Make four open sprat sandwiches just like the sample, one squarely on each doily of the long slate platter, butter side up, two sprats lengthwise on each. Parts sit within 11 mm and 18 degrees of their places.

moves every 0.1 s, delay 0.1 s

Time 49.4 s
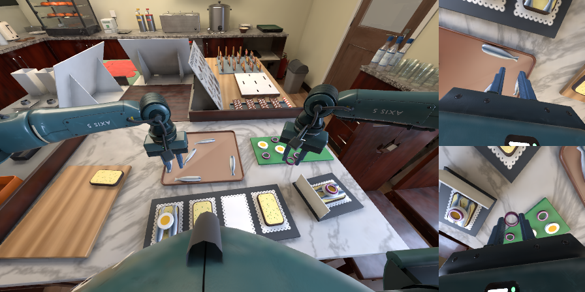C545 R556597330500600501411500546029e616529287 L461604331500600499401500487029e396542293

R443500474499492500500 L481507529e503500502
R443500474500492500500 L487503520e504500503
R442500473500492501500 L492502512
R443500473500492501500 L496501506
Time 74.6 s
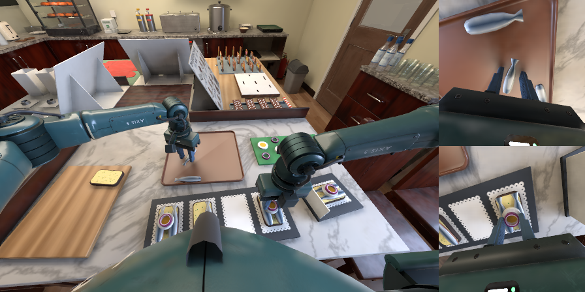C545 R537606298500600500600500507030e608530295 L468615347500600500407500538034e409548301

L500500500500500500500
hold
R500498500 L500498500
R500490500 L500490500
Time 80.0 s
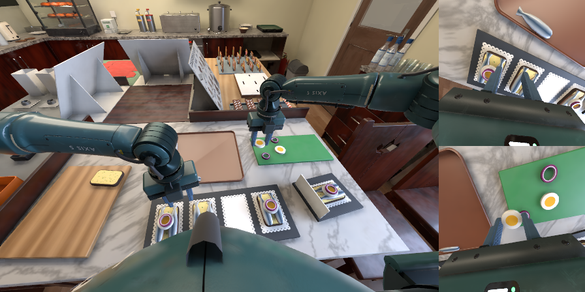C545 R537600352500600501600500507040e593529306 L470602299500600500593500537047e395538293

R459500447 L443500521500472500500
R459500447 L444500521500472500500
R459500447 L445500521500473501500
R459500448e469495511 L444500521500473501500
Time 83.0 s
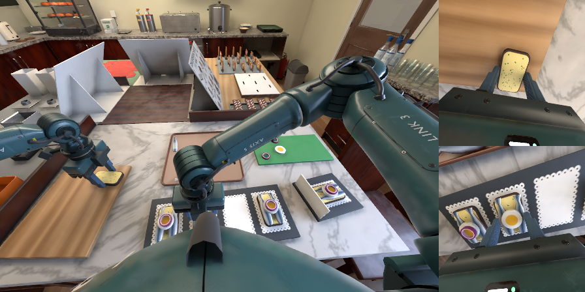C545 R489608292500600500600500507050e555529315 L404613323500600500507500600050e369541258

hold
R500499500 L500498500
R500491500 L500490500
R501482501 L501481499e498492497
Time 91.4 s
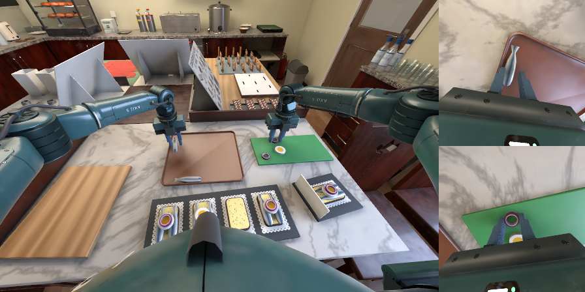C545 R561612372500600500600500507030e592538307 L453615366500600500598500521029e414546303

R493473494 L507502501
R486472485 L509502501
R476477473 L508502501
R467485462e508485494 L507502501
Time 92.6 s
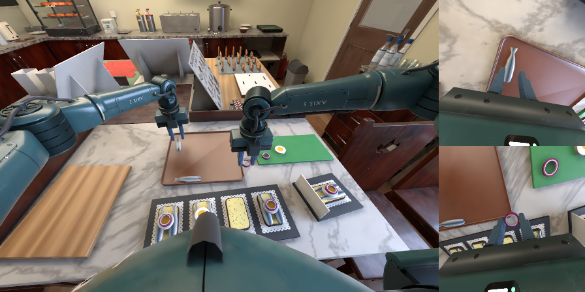C545 R520598327500600501600499507029e591525307 L456608369500600500598500521029e418544305

R455500449e461493513 L494500508
R456500450499500501500 L496500504
R459500454 L499500502
R464500459 L500500501
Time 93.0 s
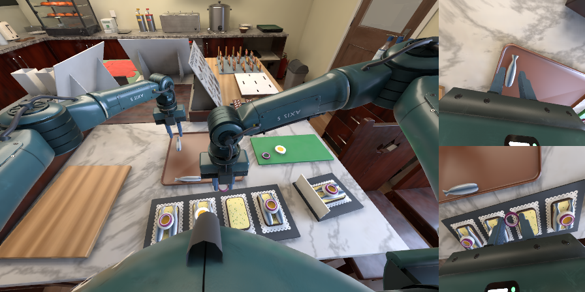C545 R501598306500600500600500507029e574522312 L454608372500600500598500521029e420544305

R473500469
R480500478
R488500487
R494500494
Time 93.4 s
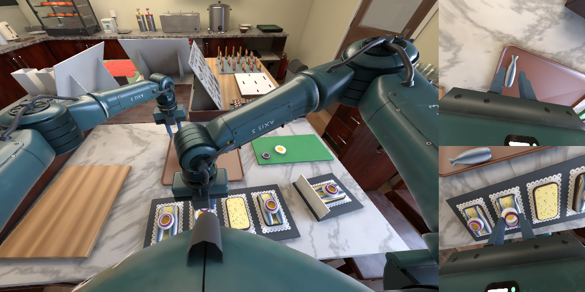C545 R490598294500600500600500507029e559522314 L454608372500600500598500521029e421544305

R498500498
R499500499
hold
hold
hold
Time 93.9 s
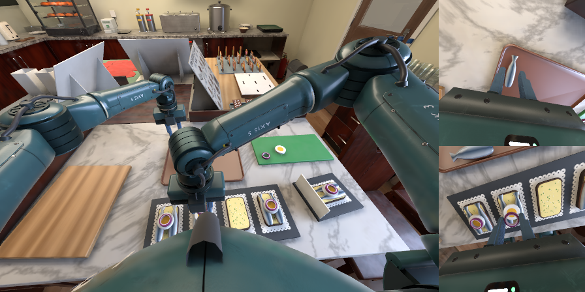C545 R489598292500600500600500507029e557522314 L454608372500600500598500521029e420544305

R500509499 L501509500500499500505
R500517498 L501517500
R500518499 L501518500
R499514500 L501513500
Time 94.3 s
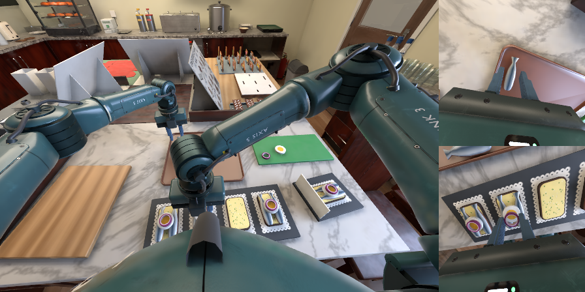C545 R489602292500600500600500507029e556524315 L454612372500600500598500522034e421545305

R500509500 L500508500
R500504500500500500510 L500505500500500500483
hold
hold
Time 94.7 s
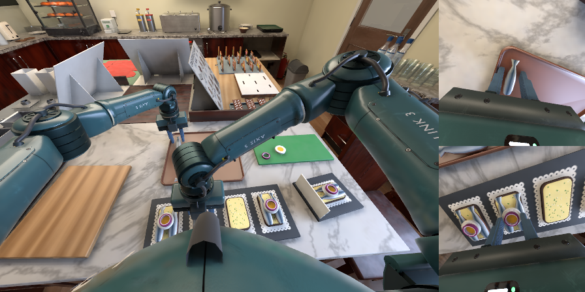C545 R489606292500600500600500507039e555527315 L454615372500600500598500522029e422547305

hold
hold
L500500500500500500494
R500498500 L500499500
R500490500 L500490500
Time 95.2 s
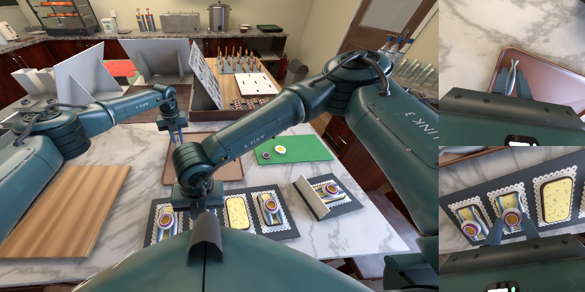C545 R489606292500600500600500507039e555527315 L454615372500600500598500522020e422548305

R501481501 L501480499
R508474503 L505473493e491483499
R517470505500500500540 L512472485e488481498
R530468509 L521478475500501500500
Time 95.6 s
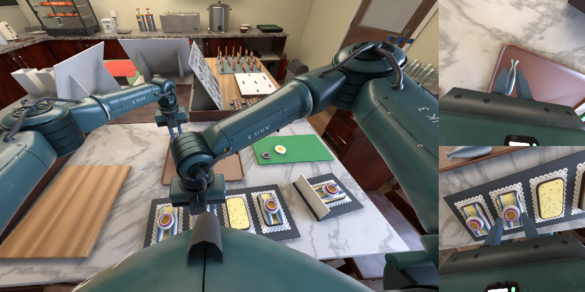C545 R490599293500600500600500507039e558523315 L455608371500600500598500522020e420543305

R542467513 L529486465
R549469516 L534493459499502500500
R553473517e561488476 L538498455
R555484517500500499500 L539500453499501500500
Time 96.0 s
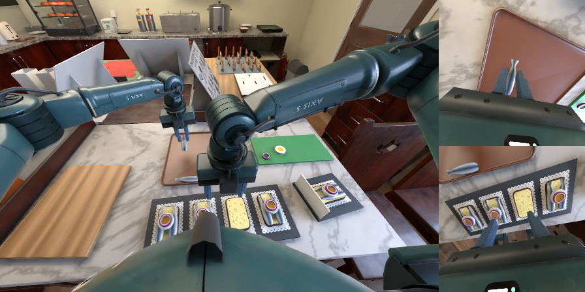C545 R506585297499600500600501507068e579516310 L466602358500600500598500520020e414539303

R554495516 L538500454499501500500
R555500517 L539500454499502500500
R555500517 L539500454
R554500517 L538500454500502499500
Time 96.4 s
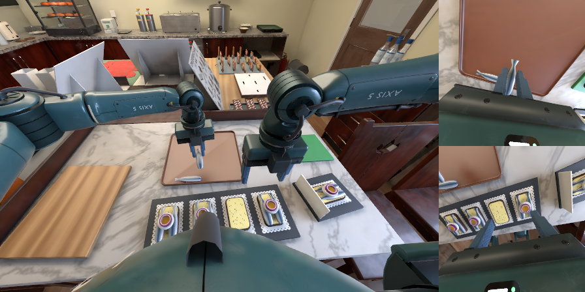C545 R530581304499600500600501507079e604518297 L483602338500600500598500518020e416538304

R554500517 L537501455
R554501517 L538502455499502500500
R555501517e526512462 L538503455
R550501516 L535504458499501500500
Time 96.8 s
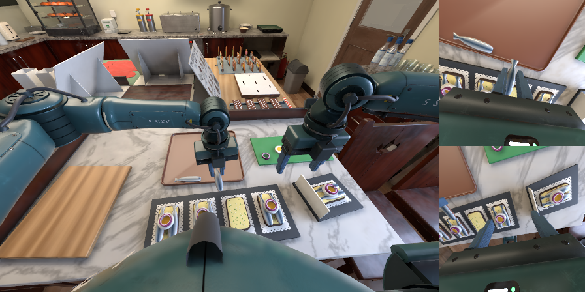C545 R553580311499600500600501507079e621525280 L499602318500600500599500516020e425539307

R543499514501501499500 L530504463
R534500511 L524503471500501500500
R525500508 L517502480500501500500
R515500505 L510501488
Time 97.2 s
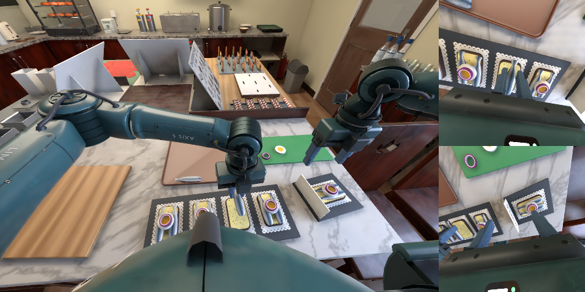C545 R572581316499600500600501506079e628529267 L513603303500600500599500515020e438540308

R507500503 L505500494
hold
R501500500 L501500499
hold
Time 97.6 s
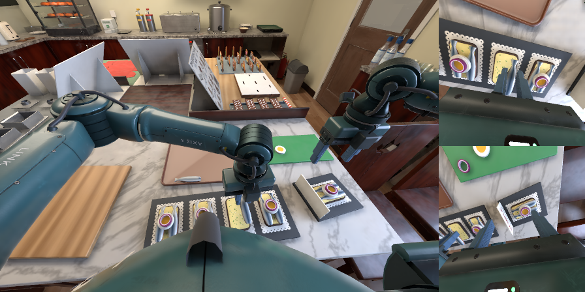C545 R576581318500600500600500506079e629530265 L516604299500600500599500514020e441540309

R500500500
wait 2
L500508500500501500500
L500516500500502500500
L500518500
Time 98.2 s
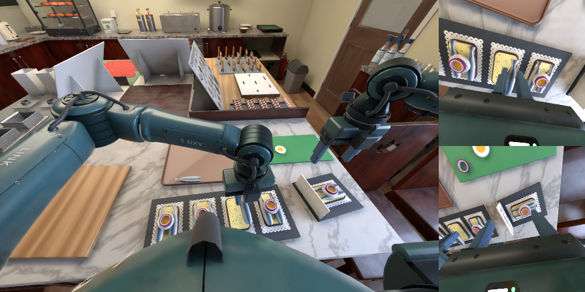C545 R576581318500600500600500506079e629530265 L516605299500600500599500514020e441541309

L500514500
L500509499
L500504500500500500510
L500502500500500500506
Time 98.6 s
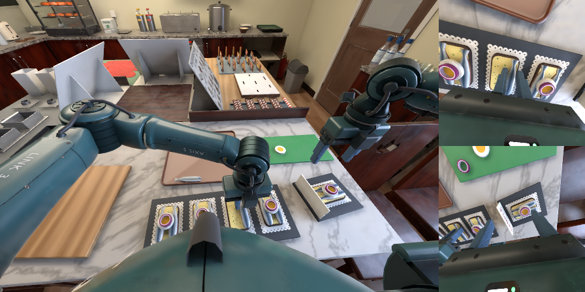C545 R576581318500600500600500506079e629530265 L516611299500600500599500512020e442544308

hold
L500500500
L500498500
L500490500
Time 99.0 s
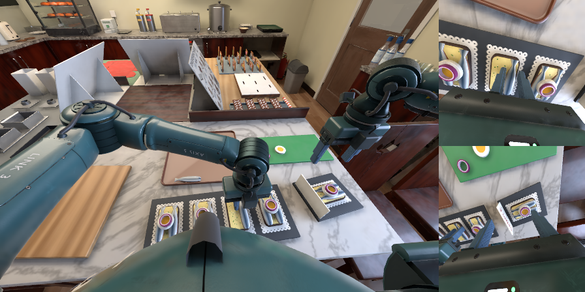C545 R576581318500600500600500506079e629530265 L516611299500600500599500512026e442545308

L498482501500499500500
L492481504500494500500
L484486508500486500503
L473492515500475500500
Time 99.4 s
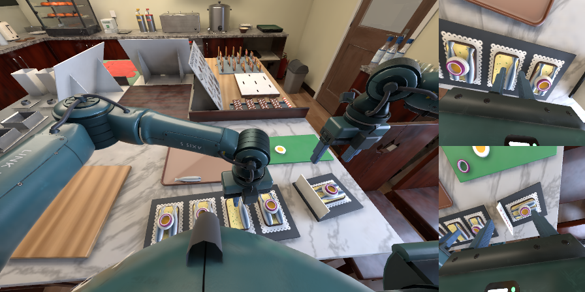C545 R576581318500600500600500506079e629530265 L514605300500600500599500516026e440541308

L463497520499467500500
L455500523499460500500
L452502524499457500500
L451504526500456500500
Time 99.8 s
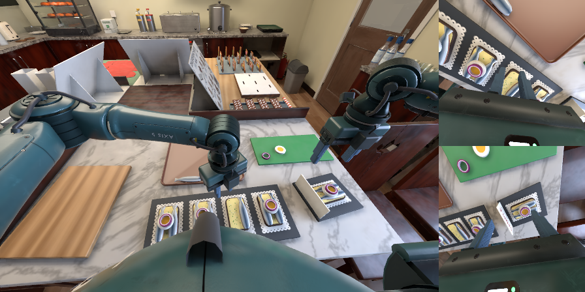C545 R576581318500600500600500506079e629530265 L499603307500600500581500559029e424540306

L451507526500457500500e459498484
Re500497500 L454508524500460500500e463500484
L460507521499464500500
L469505517499472501500
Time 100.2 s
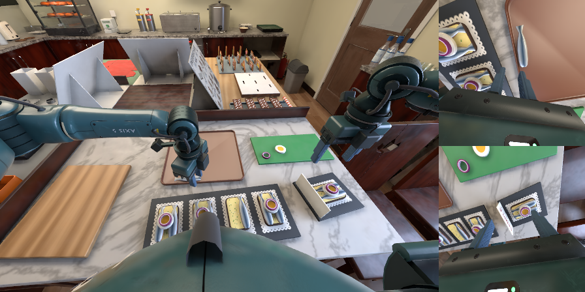C545 R576580318500600500600500506079e629530265 L479605318501600500531500595029e406540300

L478504512500481501500
L487501507501489500500
L494500503500495500500
L498500501500497500500
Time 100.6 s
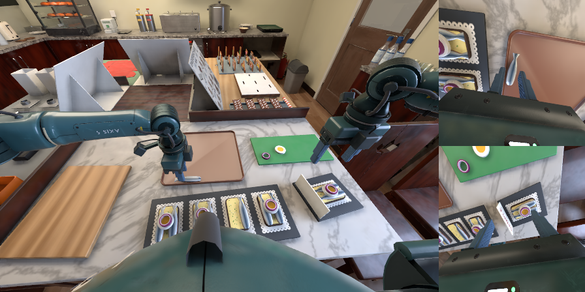C545 R576581318500600500600500506079e629529265 L468608323500600500499500600029e399541295

L500500501
hold
hold
hold
L505500502500500500496
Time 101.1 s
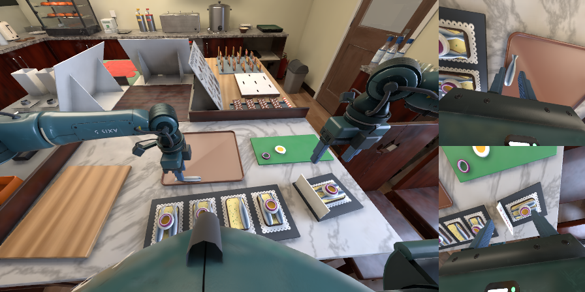C545 R576581318500600500600500506079e629529265 L468607324500600500496500600029e399541295

L511501505
L514508506
L513515505500501500500
L508516503
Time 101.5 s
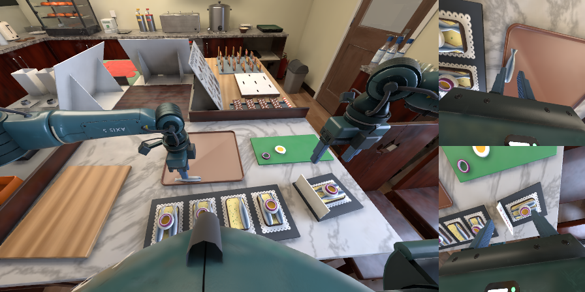C545 R576581318500600500600500506079e629529265 L472609326500600500496500600025e402542297

L503512501
L501507500
L500504500
hold
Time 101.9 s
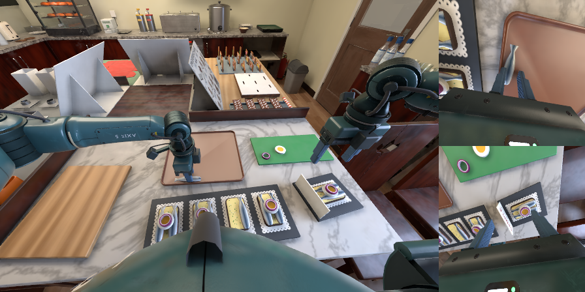C545 R576581318500600500600500506079e629529265 L474614326500600500497500600025e405545299

L500502501
L500502503
L500501505
L499501507
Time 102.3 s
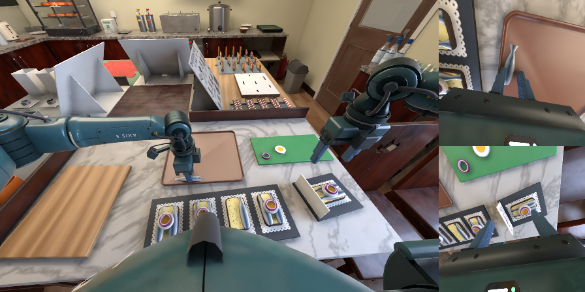C545 R576581318500600500600500506079e629529265 L474614327500600500497500600025e405545299

L499502509
L499502509
L500502507
L500501505
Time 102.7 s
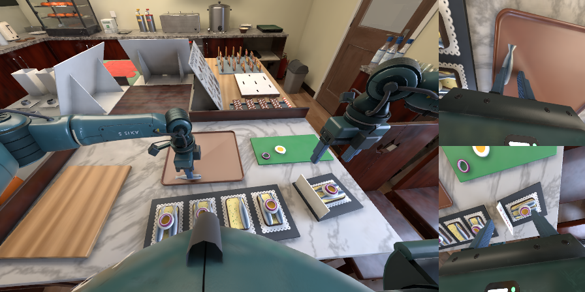C545 R576581318500600500600500506079e629529265 L474614330500600500497500600025e406545299

L500500503
L499492502
L499483501
L498483499
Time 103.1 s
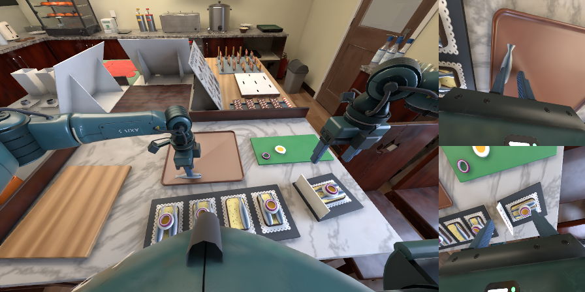C545 R576581318500600500600500506079e629529265 L473612331500600500497500600025e406545299

L495489496500500500506
L491495495
L488498493
L490500494
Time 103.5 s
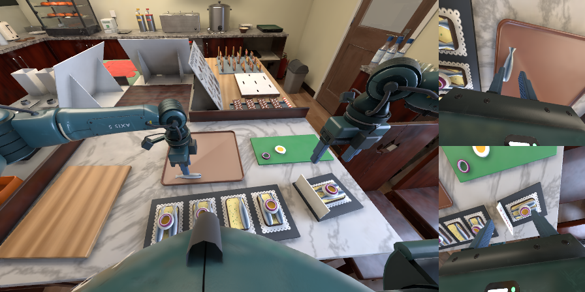C545 R576581318500600500600500506079e629529265 L470608329500600500497500600031e402542297

L493500495
L496500497
L498500499
L499500500
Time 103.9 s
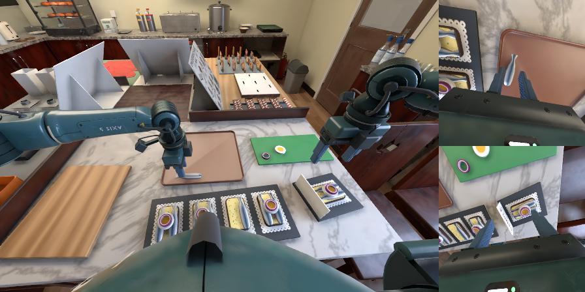C545 R576581318500600500600500506079e629529265 L468608328500600500497500600031e400542296

hold
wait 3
L500509500
L500518500500501500500
L500519500
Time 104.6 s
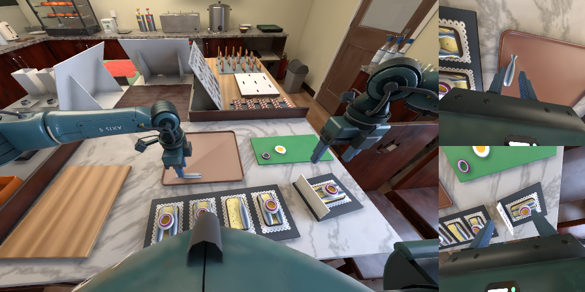C545 R576581318500600500600500506079e629529265 L468610328500600500497500600031e400544296

L500514500
L500509500
L500504500500500500486
L500501500
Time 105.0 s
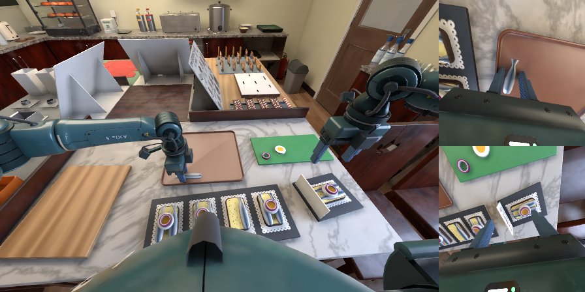C545 R576581318500600500600500506079e629529265 L468615327500600500498500600031e400546296

hold
hold
R500501501500500500476 L500499500
R498504506 L500491500500500500494e500491501
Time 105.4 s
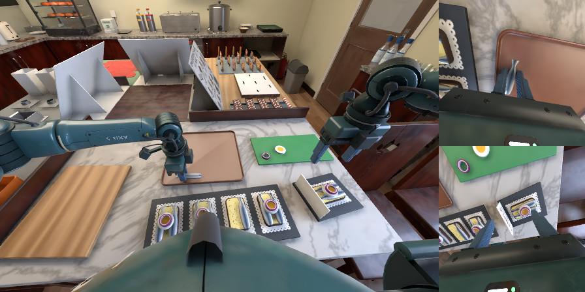C545 R576581318500600500600500506079e629529265 L468616327500600500498500600020e401546296

R495508513 L501481500500501500500e500488501
R492513522 L506474496500506500500e502487502
R489519531 L512473490500513500500
R487523537 L523481482500524501500
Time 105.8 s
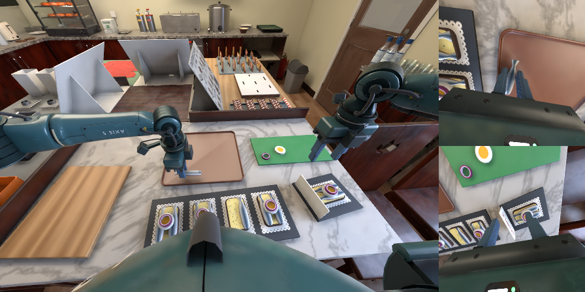C545 R574584323500600500600500506055e627529270 L469609327500600500502500600020e401543296

R486524540 L531492477500533501500
R485524541 L537498472500539500500
R485524540 L540500470500542499500
R486523538 L542500468500544500500
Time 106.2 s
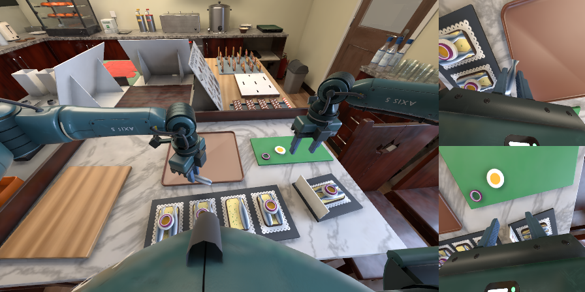C545 R569594340500600500600500506055e617529285 L481604318500600500545500589020e408540301

R488520534 L540500470500542500500
R491515526 L537500472500539499500
R493510519 L533500474500535499500
R496506511 L526500480500528500500
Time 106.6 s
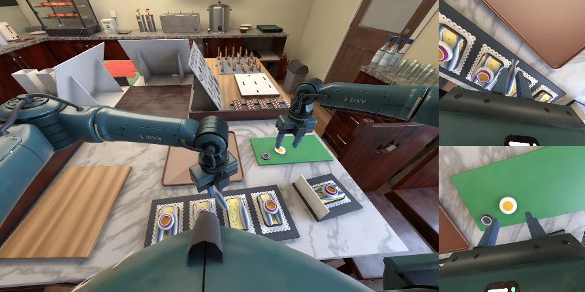C545 R564603354500600500600500506055e607532296 L498604305500600500589500546020e423541306

R498503506 L518500487500519500500
R499501502500499500500 L511500492500511499500
L506500496500506499500
R500500500
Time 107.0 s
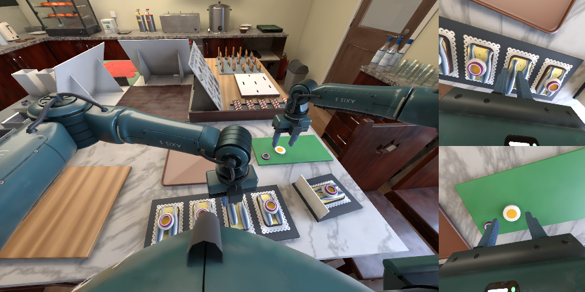C545 R562605357500600500600500507055e605533299 L507604298500600500599500516020e432541308

L501500499
L500500500500500500500
L500500500
hold
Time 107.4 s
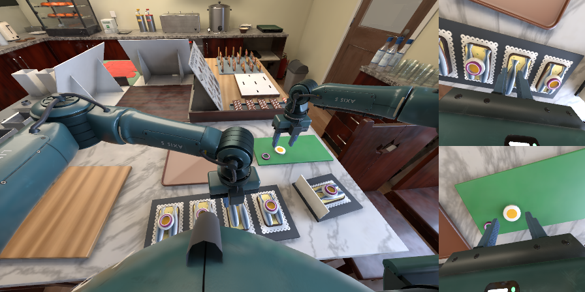C545 R562605357500600500600500507055e605534299 L507604298500600500599500514020e433541308

hold
R500509500 L499508500500498500500
R500517500 L499517500500496500500
R500519500 L500518500
R500514500 L500514500
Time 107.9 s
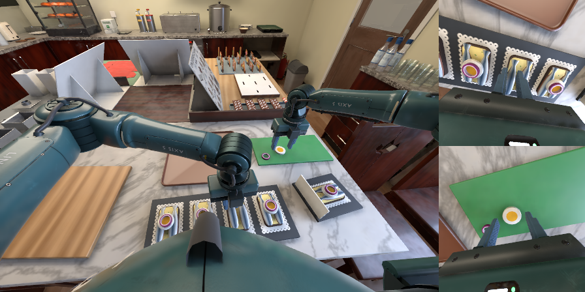C545 R562609357500600500600500507055e604535299 L507609298500600500599500517020e433543308

R500509500 L500508500
R500504500500500500482 L500505500500499500510
L500502500500499500503
hold
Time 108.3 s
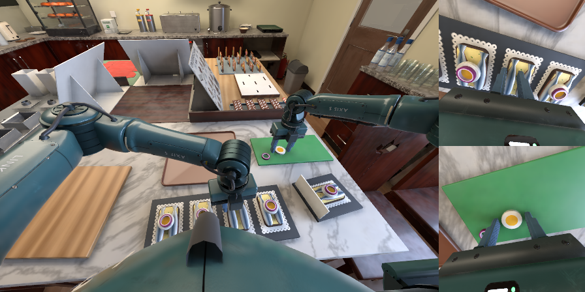C545 R563613357500600500600500507049e604537300 L507612298500600500598500518027e433545308

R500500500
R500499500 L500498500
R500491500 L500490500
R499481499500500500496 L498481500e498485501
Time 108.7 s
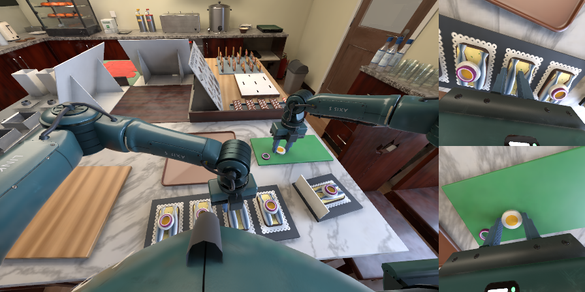C545 R563612357500600500600500507040e604537299 L507611298500600500598500518023e433545308

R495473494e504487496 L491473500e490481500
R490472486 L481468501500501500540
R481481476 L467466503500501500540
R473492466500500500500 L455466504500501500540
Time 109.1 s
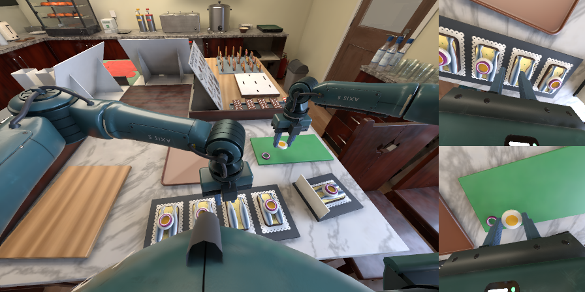C545 R559601353500600500600500507041e606532298 L501599298501600500599499517033e428538307

R468497460 L446465505500501501540
R466499456 L441466505500501501534
R464500454 L440476505
R464500455e491495507 L440489505
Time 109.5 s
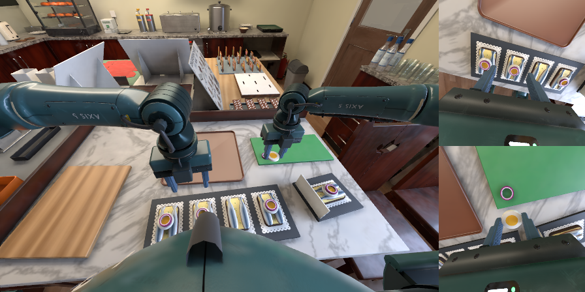C545 R543600333500600501600500507040e606530297 L475583301501600500599499516074e399530295

R465500456e489495509 L440497505500501501500
R465500455e484495512 L440499506
R465500455e478496515 L441500506
R465500455499500501500e475496516 L440500506
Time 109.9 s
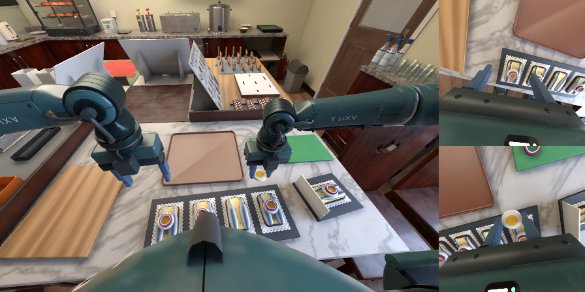C545 R530600317501600501600499507040e602528301 L453582303501600500599499515081e383531281

R467500458 L440500505501501501500
R472499464 L441500505
R478500472 L445500505
R485500481 L452501505
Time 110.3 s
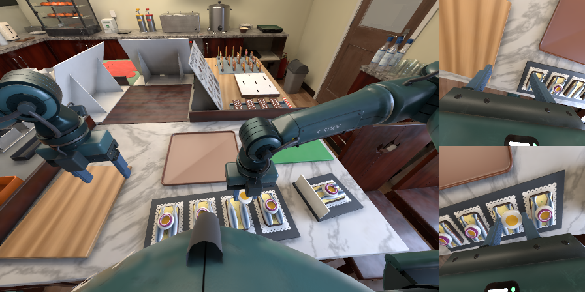C545 R517600300500600500600500507040e590527308 L427582305501600500599499514081e370534259

R491500488 L462501504
R495500494 L474500503
L485499502
R499500499 L493500501
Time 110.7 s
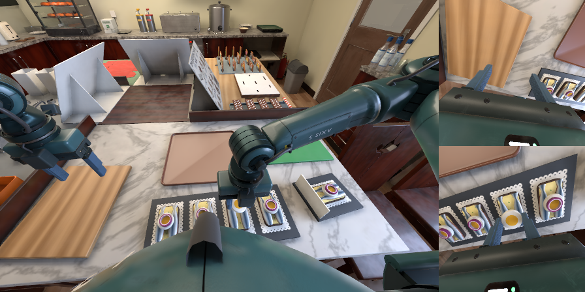C545 R513600296500600500600500507040e584527310 L413582306500600500599500514081e366536248

L497500500
hold
L499500500500501500500
hold
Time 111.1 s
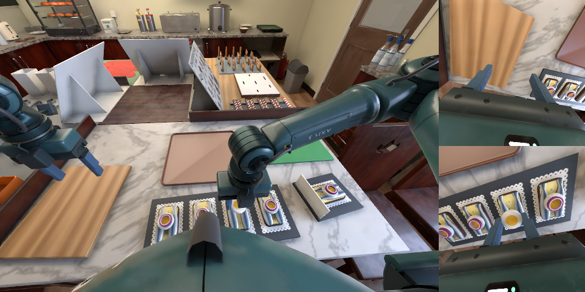C545 R513600295500600500600500507040e584527310 L411582306500600500599500514081e366536246

L500500500500500500500
hold
hold
R501509500
R501517499
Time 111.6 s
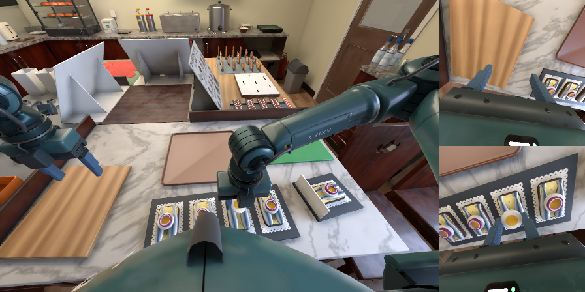C545 R513600296500600500600500507040e584527310 L411582306500600500599500514081e366536246

R501518499
R500514500
R500509500
R500504500500500500510
